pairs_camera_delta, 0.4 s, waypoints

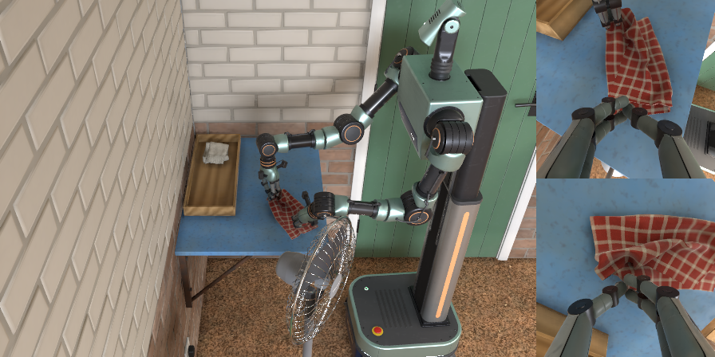R 12 65 2219, 7 80 60, 61 44 -66, 0, tips 0 -7 146, 12 6 148, -12 6 147. L 119 161 2094, -29 32 90, 92 -17 35, 0, tips 0 4 145, 12 -4 146, -12 -4 146. Base. Camera 2322, -1 -78 -63

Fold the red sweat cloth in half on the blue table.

R: position x=+0 y=+0 z=+0 grip=+1 thumb thumb_x=+0 thumb_y=+13 thumb_z=-6 index index_x=+0 index_y=-11 index_z=-5 middle middle_x=+0 middle_y=-9 middle_z=-4 | L: position x=-1 y=+5 z=+5 rotation rx=+0.0 ry=-0.6 rz=+0.7 grip=+17 thumb thumb_x=+0 thumb_y=+17 thumb_z=+1 index index_x=+0 index_y=-15 index_z=+0 middle middle_x=+0 middle_y=-15 middle_z=+0 | base forward=+0 left=+0 turn_left=+0.0
